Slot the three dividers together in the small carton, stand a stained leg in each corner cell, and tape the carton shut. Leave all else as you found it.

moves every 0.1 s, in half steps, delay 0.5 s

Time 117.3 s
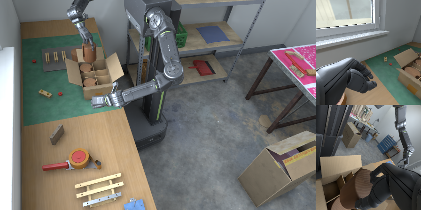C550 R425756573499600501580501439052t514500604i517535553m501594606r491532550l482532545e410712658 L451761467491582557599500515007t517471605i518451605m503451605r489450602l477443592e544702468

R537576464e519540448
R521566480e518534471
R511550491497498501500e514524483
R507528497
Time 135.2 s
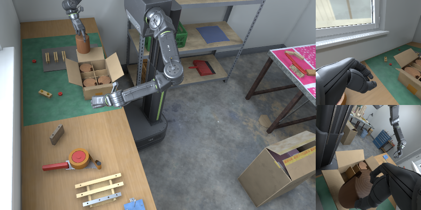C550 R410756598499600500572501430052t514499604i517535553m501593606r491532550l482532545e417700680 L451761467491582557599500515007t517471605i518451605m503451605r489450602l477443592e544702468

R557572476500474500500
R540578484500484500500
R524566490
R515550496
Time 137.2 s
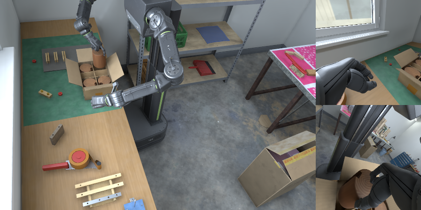C550 R431776588502600500593498463052t514500604i517535553m501593606r491532550l482532545e413713665 L451761467491582557599500515007t517471605i518451605m503451605r489450602l477443592e544702468

R504512505
R502512504
R502510501
R502506501
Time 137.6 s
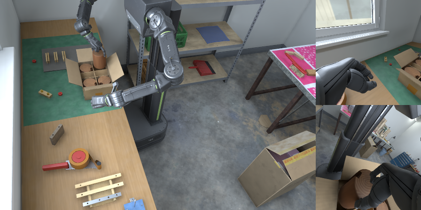C550 R432778589502600500593498463052t514500604i517535553m501593606r491532550l482532545e414714666 L451761467491582557599500515007t517471605i518451605m503451605r489450602l477443592e544702468

hold
hold
hold
R502504501
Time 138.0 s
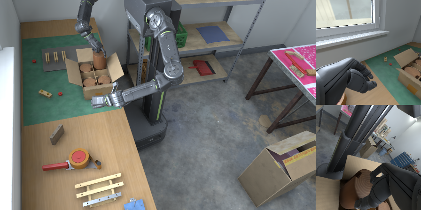C550 R432780589502600500593498463052t514500604i517535553m501593606r491532550l482532545e414715666 L451761467491582557599500515007t517471605i518451605m503451605r489450602l477443592e544702468

R502512501
R501530498
R501544498
R501564498
R500578500
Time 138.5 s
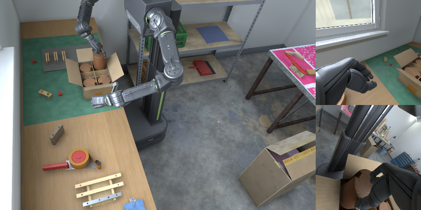C550 R432781589502600500593498463052t514500604i517535553m501593606r491532550l482532545e414715665 L451761467491582557599500515007t517471605i518451605m503451605r489450602l477443592e544702468

R500584500e509534472
R502582501e509534472
R502572501e510528475
R502558501
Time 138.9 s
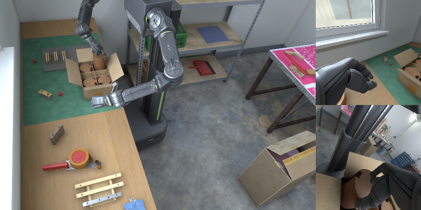C550 R432786589502600500593498463052t514500604i517535553m501593606r491532550l482532545e415718663 L451761467491582557599500515007t517471605i518451605m503451605r489450602l477443592e544702468

R501542503
R502528501
hold
R503504502
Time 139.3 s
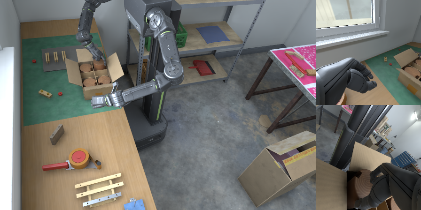C550 R432801588502600500593498463052t514500604i517535553m501593606r491532550l482532545e417724659 L451761467491582557599500515007t517471605i518451605m503451605r489450602l477443592e544702468

hold
hold
hold
Rt496490499m500507498
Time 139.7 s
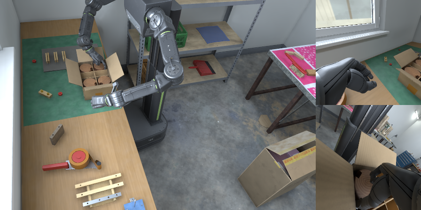C550 R431807588502600500593498463052t514500604i517535553m501593606r491532550l482532545e418726657 L451761467491582557599500515007t517471605i518451605m503451605r489450602l477443592e544702468

Rt495487497m500510497
R501500503t495486496m500512496
R501502503t498495498m500505498
Rt500504501m501497501
Rt501509503m501491503
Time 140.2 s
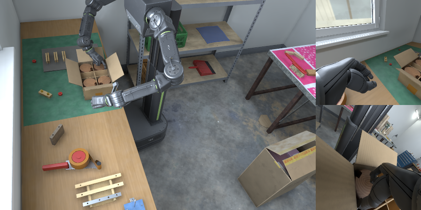C550 R432807588501600500593499463054t513498604i517535553m501594606r491532550l482532545e418726657 L451761467491582557599500515007t517471605i518451605m503451605r489450602l477443592e544702468

Rt501510503m501494502
Rt501506501m501498500
Rt500502500m501501499
hold
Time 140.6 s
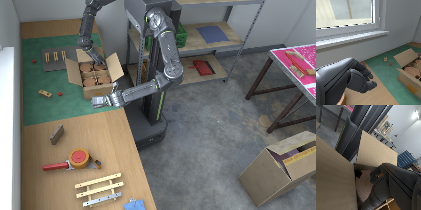C550 R432808589502600500593498463068t509489602i517535553m501603603r491532550l482532545e418726657 L451761467491582557599500515007t517471605i518451605m503451605r489450602l477443592e544702468

Rt500499500
hold
hold
Rt500501500e506508502
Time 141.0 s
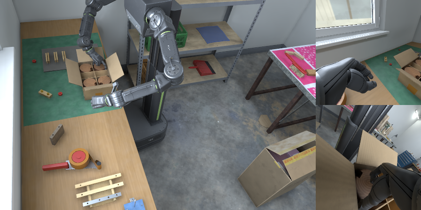C550 R432808589502600500593498463058t510496604i517535553m503598604r491532550l482532545e418726657 L451761467491582557599500515007t517471605i518451605m503451605r489450602l477443592e544702468

Re522524508
Re538538512
R502500501e551548511
Re558552508
Re560552505
Re562552501
Rt500501501
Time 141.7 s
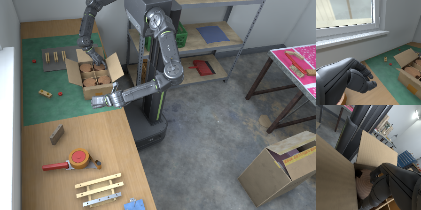C550 R432808589502600500593498463057t510497604i517535553m503598604r491532550l482532545e421729658 L451761467491582557599500515007t517471605i518451605m503451605r489450602l477443592e544702468

Rt500502501e530524499
Rt501502501
hold
Rt501502500
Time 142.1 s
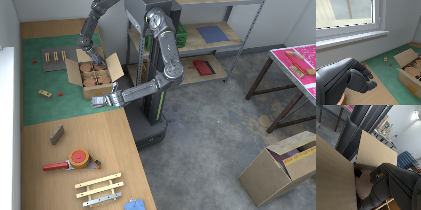C550 R432808588502600499593498463057t510496604i517535553m503598604r491532550l482532545e430737659 L451761467491582557599500515007t517471605i518451605m503451605r489450602l477443592e544702468

Rt501502499
Rt501503499
R501496503t501505499 Lt495503500i500497500m500496500r500497500l500503500
R501488503t500503499 Lt495508500i500491500m500491500r500492500l500497500
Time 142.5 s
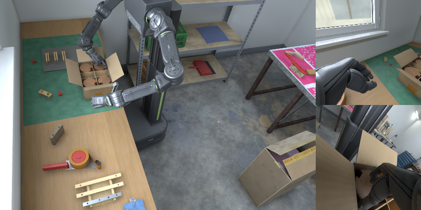C550 R432808588502600499593498463057t511497605i517535553m503598604r491532550l482532545e433740659 L451761467491582557599500515007t517471605i518451605m503451605r489450602l477443592e544702468

R501472503t499498500e484484509 Lt496513500i500486500m500487500r501488500l500491500
R502448501t498494500e467466516 Lt499516500i500483500m500487500r500485500l499485500
R502424501t497494500e453448523 Lt500518499i500483500m500485500r500482500l500484500
R501402503t498498500e440430527 Lt500519499i500482500m500483500r500482500l501484498
